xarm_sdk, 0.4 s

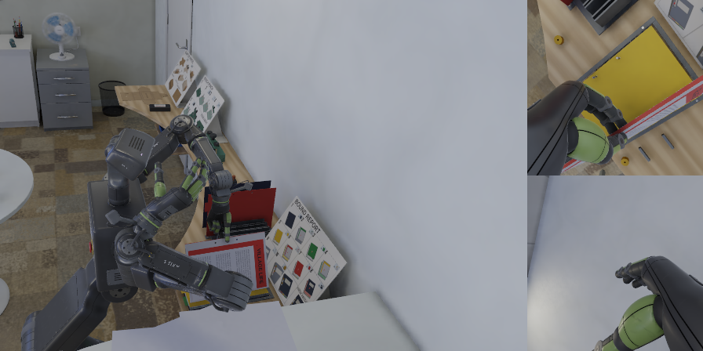R 140 -298 1511, 32 76 56, 75 -56 34, 96, tips 15 -12 123, 21 106 124, 4 106 125, -13 107 122, -28 104 102. L 384 4 1013, 0 -71 -71, 0 -71 71, 2, tips 16 -40 123, 23 -56 125, 7 -56 124, -10 -43 55, -22 -42 51. Base. Camera -91 -1352 2117, 35 80 -50, 93 -34 10
right.set_servo_cartesian([140.2, -298.3, 1511.3, 31.0, -49.1, -151.1])
right.set_gripper_position(850)
right.move_thumb(14.9, -12.0, 123.1)
right.move_index(21.1, 105.6, 124.2)
right.move_middle(3.9, 106.3, 125.3)
right.move_ring(-12.5, 106.7, 121.6)
right.move_little(-28.1, 104.4, 102.2)
left.set_servo_cartesian([384.3, 3.8, 1013.3, 135.0, 0.1, 0.0])
left.set_gripper_position(14)
left.move_thumb(15.8, -39.5, 123.2)
left.move_index(23.4, -56.0, 124.7)
left.move_middle(6.6, -56.2, 124.5)
left.move_ring(-10.4, -43.0, 55.4)
left.move_little(-22.1, -42.2, 50.5)
base.move(0.0, 0.0, 0.0)

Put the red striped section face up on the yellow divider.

right.set_servo_cartesian([139.6, -298.0, 1511.4, 31.2, -49.1, -151.3])
left.set_servo_cartesian([384.4, 24.8, 984.4, 134.9, 0.1, -0.7])
left.set_gripper_position(0)
left.move_thumb(16.9, -54.7, 117.1)
left.move_index(22.1, -50.2, 121.9)
left.move_middle(5.6, -49.8, 121.2)
left.move_ring(-10.6, -43.2, 55.2)
left.move_little(-21.6, -42.2, 50.4)
base.move(-0.2, 0.0, 0.0)
